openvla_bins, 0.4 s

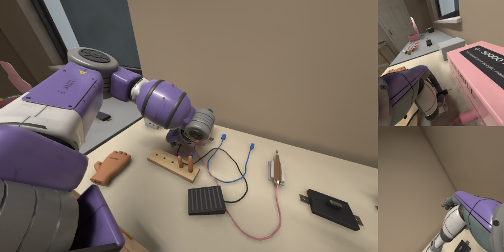R 334 -25 23, -17 -17 97, 98 -11 15, 96, tips 15 -12 123, 21 106 124, 4 106 125, -13 107 122. L -33 79 543, 13 61 78, 92 23 -33, 0, tips 19 -35 106, 19 -55 108, 7 -45 63, -10 -44 55. Base. Head 43 36. Camera 404, 0 -81 -58

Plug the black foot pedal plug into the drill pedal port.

128 128 128 128 128 128 255 128 128 128 128 128 128 128 128 128 128 128 128 130 126 133 117 124 131 0 128 128 128 128 128 128 128 128 128 128 128 128 128 128 128 128 128
